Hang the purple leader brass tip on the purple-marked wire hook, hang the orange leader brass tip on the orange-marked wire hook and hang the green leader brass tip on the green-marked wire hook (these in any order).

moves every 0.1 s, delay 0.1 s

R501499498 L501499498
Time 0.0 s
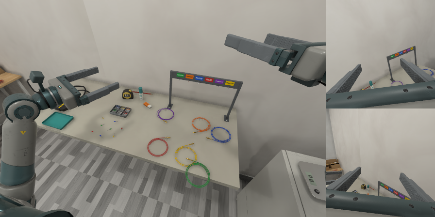C543 R552531347459507591591511540128e622599286 L446575377568507573573508432128e383638279

L503501499498500498500
L508504499494500496500
L517509500487499491500
L527515500479499485500
L535521500473499481500
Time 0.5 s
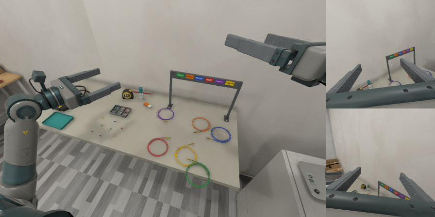C543 R552531347459507591591511540128e622599286 L449577378568509573573499432128e386639281

L540524501469498479500
L542525501467498479500
L543526500465498479460
L543527500465498479460
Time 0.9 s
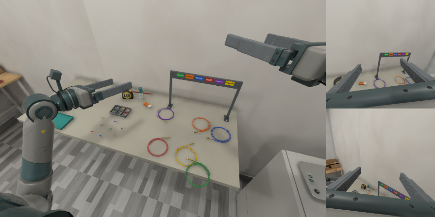C543 R552531347459507591591511540128e622599286 L461585378569518570570461440125e396643287

L544527500464497480460
L545527500464497481460
L545527499464496483460
L546528499463496484478
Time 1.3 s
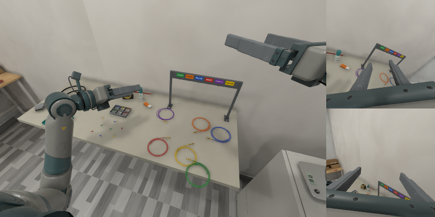C543 R552531347459507591591511540128e622599286 L474594379572528563559428464033e409646294

L546529499463495485500
L547530499462495486500e552503521
L548531499461494488500
L550531498460493490500
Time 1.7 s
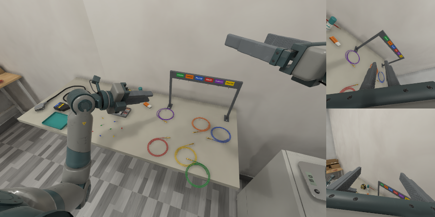C543 R552531347459507591591511540128e622599286 L489603379575539553546411500026e424647300

L551531498460492491500
L551531498461491494500e542493519
L551532498461490496500e523489522
L551533499462489498500e514485525
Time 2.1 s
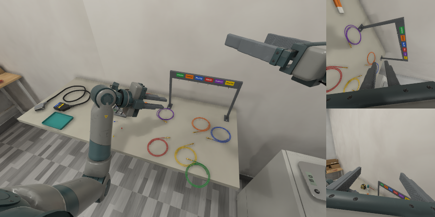C543 R552531346459507591591512540128e622598286 L505613379576552540536417542026e438646305

L550534499462487500500e513484528
L551535499463486503500e516481529
R499499499 L552535499464484505500e515477533
L553536500465482508500e520475533
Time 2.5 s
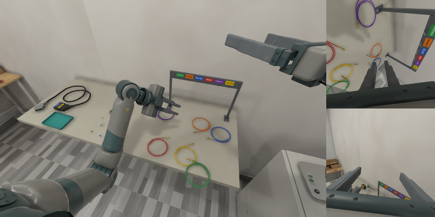C543 R552531346459507591591511540128e622598286 L519623378572564527529437572026e441642311

L552537500467480510500e526473533
L553538500470478513500e534471532
L554538501472476515500e544470529
L553538501476474517500
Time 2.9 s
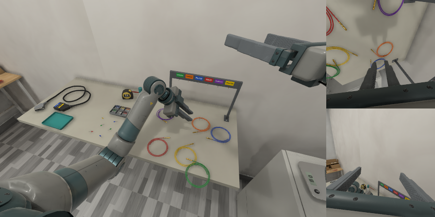C543 R552531346459507591591512540128e621598286 L538636379559580512514475596026e452632324

L549538502480474517500
L540536501485478515500
L527534501491484511500
L515529500495491506500
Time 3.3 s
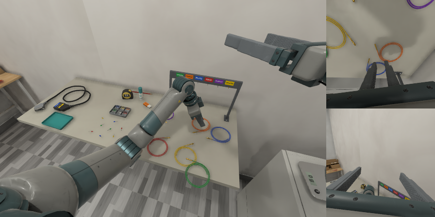C543 R554533347459507591591512540128e624601287 L555651380541591506491498600026e471628327

L506524499
L501515499
L499508499
hold
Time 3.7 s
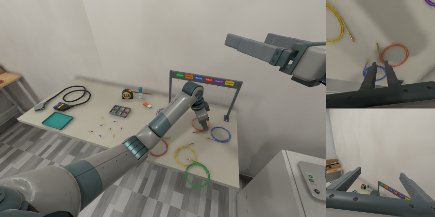C542 R550531343459507591591512540128e620599283 L554656376537593505485500599026e469627321

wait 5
L498498499
hold
hold
L499498499
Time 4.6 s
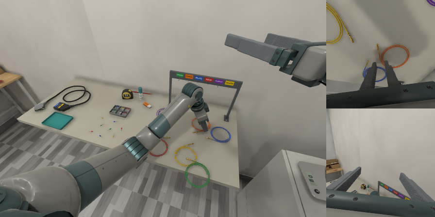C542 R551531343459507591591512540128e620599283 L554657376537593506485500599026e469627321

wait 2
L502501503
L504502506
L504503506500499500500
hold
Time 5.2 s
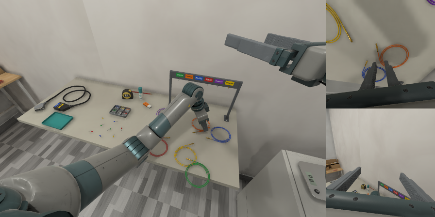C542 R551531343459507591591512540128e620599283 L554657377537593506485500599026e469627322

hold
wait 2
L499500499
L499502499
L499504499
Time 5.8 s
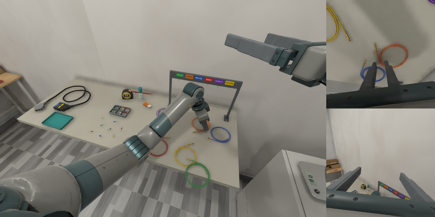C542 R551531343459507591591512540128e620599283 L555658378537593506484500599026e470626322

L499506499
L499506500
L499507500
L499507500
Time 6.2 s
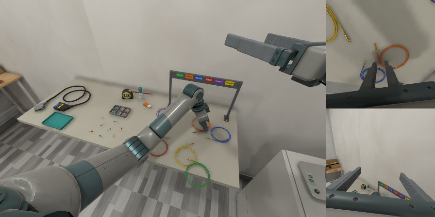C542 R551531343459507591591512540128e620599283 L555659378537593506484500599026e470627321

L499507499
L499507499
L499506499
L499506499
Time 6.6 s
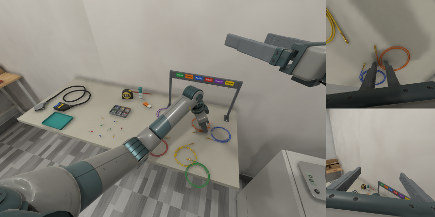C542 R551531343459507591591512540128e620599283 L555662378537593506484500599026e470627321

L499507499
L499499499
hold
hold
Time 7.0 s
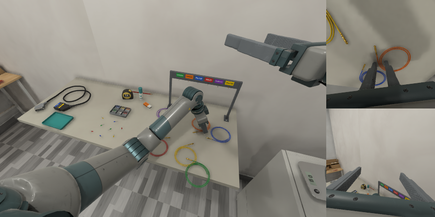C543 R552531346459507591591512540128e621599287 L556662382537593506484500599026e471627325

hold
hold
hold
L499499499500500500474
hold
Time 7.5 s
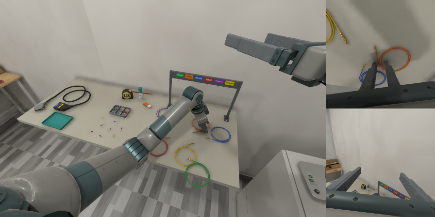C542 R551531343459507591591512540128e620599283 L555662378537593506484500599026e469627321

hold
hold
hold
hold
hold
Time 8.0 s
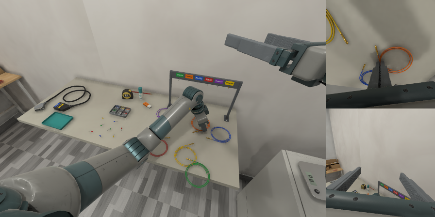C542 R551531343459507591591512540128e620599283 L555662378537593506484500599002e470627321

hold
hold
L499494500500500500509
L499488500
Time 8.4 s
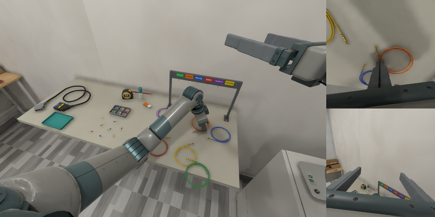C542 R551531343459507591591512540128e620599283 L555662378537593506484500599002e470627321

L499477500500500500509
L499468499
L500458499500500500509
L500451499
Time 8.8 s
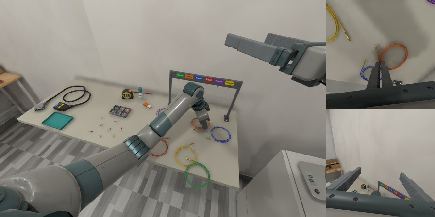C542 R551531343459507591591512540128e620599283 L555656378537593506484500599005e470626322

L500444499
L499441499500501500500e507472521
L499444499e502470523
L499453499e501472521
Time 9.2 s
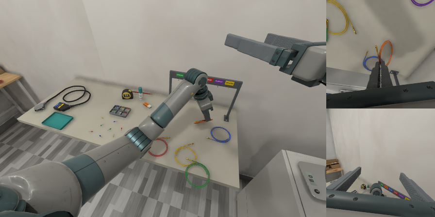C542 R551531343459507591591512540128e620599283 L555639378537593506484500599005e472620327

L499468499
hold
hold
hold
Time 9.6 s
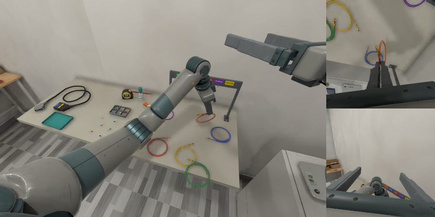C542 R551531343459507591591512540128e620599283 L555629378537593506485500599005e473613332

hold
L498499499
hold
hold
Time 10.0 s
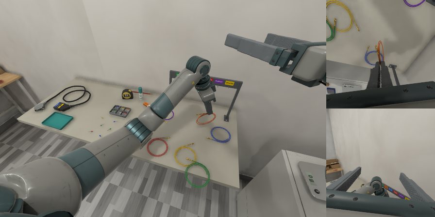C542 R551531343459507591591512540128e620599283 L555629378537593506485500599005e472613332

hold
L499499499
hold
hold
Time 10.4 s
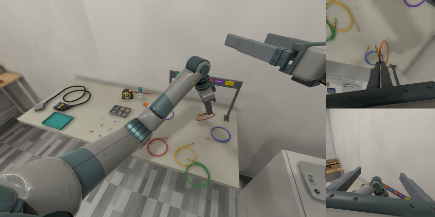C542 R551531343459507591591512540128e620599283 L555629378537593506485500599005e472613332

hold
hold
hold
hold
